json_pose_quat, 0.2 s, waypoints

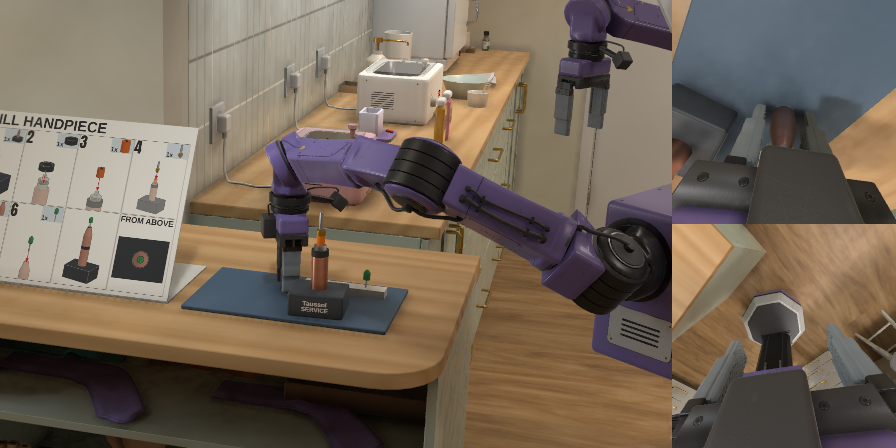R 397 -149 266, 0 0 -100, 0 -100 0, 94. L 592 379 27, 0 0 -100, 85 -53 0, 42. Base. Camera -739 1568 676, 68 -67 -29, -69 -72 4
{"right": {"position": [0.397, -0.149, 0.266], "rotation": [0.000, -1.000, 0.000, 0.000], "gripper": 0.094}, "left": {"position": [0.592, 0.379, 0.027], "rotation": [0.000, 0.874, 0.486, 0.000], "gripper": 0.042}, "base": [0.000, 0.000, 0.000]}

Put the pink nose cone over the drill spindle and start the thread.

{"left": {"position": [0.592, 0.378, 0.027], "gripper": 0.016}}
